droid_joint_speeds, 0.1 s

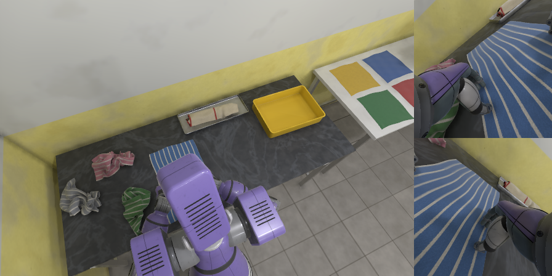R joints 20 32 -41 123 -2 -80 51, 370 -114 21, -1 0 -100, 100 -2 -1, 46, tips 15 16 124, 21 77 125, 4 77 125, -12 79 122. L joints 14 26 -32 124 -2 -78 39, 372 117 22, -1 0 -100, -100 2 1, 46, tips 15 -16 124, 21 -77 125, 4 -77 125, -13 -78 121. Torso joints 499. Base. Camera -34 36 1308, 45 -19 -87, -38 -92 0

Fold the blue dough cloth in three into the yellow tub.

[-0.02, 0.00, -0.01, -0.03, -0.02, 0.04, 0.01, 0.52, 0.000, 0.000, 0.000, 0.000, 0.000, 0.000, 0.000, 0.000, 0.000, 0.000, 0.000, 0.000, 0.01, -0.01, 0.00, -0.05, -0.01, 0.05, 0.00, 0.52, 0.000, 0.000, 0.000, 0.000, 0.000, 0.000, 0.000, 0.000, 0.000, 0.000, 0.000, 0.000, 0.000, 0.000, 0.000, 0.00]
